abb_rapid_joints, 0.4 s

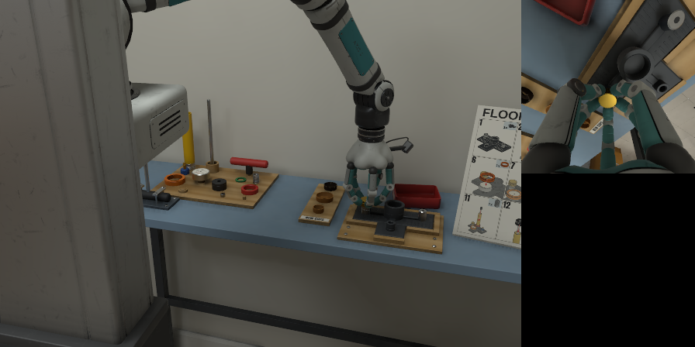R joints 36 70 71 0 38 165, 569 -369 816, 0 0 -100, -93 35 0, 24, tips 0 -21 146, 19 -6 147, 11 16 146, -12 16 146, -19 -7 146. Torso joints 810. Base. Camera -592 -443 1356, 89 26 -38, 27 -96 -2
MoveAbsJ [36.0,70.0,71.5,0.1,38.4,164.8], vmax, fine, tool0;
g_MoveTo 24.4;
Set_thumb [0.0,-20.8,145.7];
Set_index [18.9,-6.4,146.6];
Set_middle [11.4,16.1,146.2];
Set_ring [-11.8,16.2,146.0];
Set_little [-19.4,-6.7,145.8];
Set_torso [809.8];
Set_base [0.0,0.0,0.0];

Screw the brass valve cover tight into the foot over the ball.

MoveAbsJ [35.9,70.1,71.3,0.1,38.7,156.9], vmax, fine, tool0;
g_MoveTo 25.0;
Set_thumb [0.0,-22.0,145.9];
Set_index [20.2,-6.3,146.7];
Set_middle [12.4,16.3,146.3];
Set_ring [-12.0,17.2,146.1];
Set_little [-20.5,-6.8,145.9];
Set_base [0.0,-0.1,0.0];
